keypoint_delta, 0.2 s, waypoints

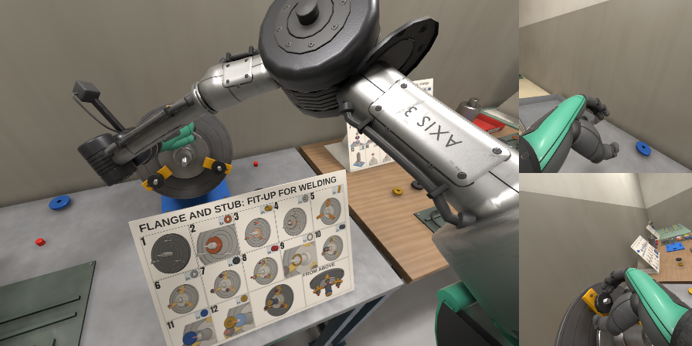R -200 259 483, -30 42 85, 88 -23 42, 49, tips 15 15 124, 24 79 125, 7 79 125, -10 40 66, -22 39 60. L -640 401 254, -3 51 86, 90 38 -19, 52, tips 16 -13 124, 24 -80 125, 6 -81 125, -10 -40 66, -21 -39 60. Base. Head -18 40. Camera 565, 1 66 75, 100 -1 0

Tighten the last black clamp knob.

R499501498495499498504498502t501500500i500501500m500500500r500500499l500500500 L499500500507501499498499501t501501500i501500500m500500500r500500499l499500499 B500500500 E504500
